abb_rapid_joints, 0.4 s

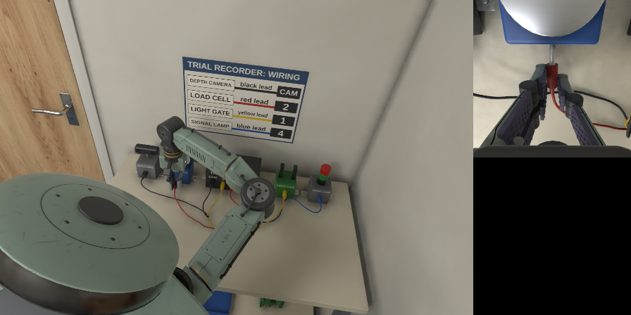R joints 2 107 -83 96 108 -95 61, 565 382 53, 0 0 -100, 57 -82 0, 12. Torso joints 571. Base. Camera 63 -302 933, 58 47 -66, 67 -74 7
MoveAbsJ [2.0,107.0,-83.2,96.2,107.9,-94.7,61.0], vmax, fine, tool0;
g_MoveTo 12.4;
Set_torso [571.1];
Set_base [0.0,0.0,0.0];

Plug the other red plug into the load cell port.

MoveAbsJ [1.0,106.7,-83.6,94.0,107.4,-95.0,59.7], vmax, fine, tool0;
g_MoveTo 0.0;
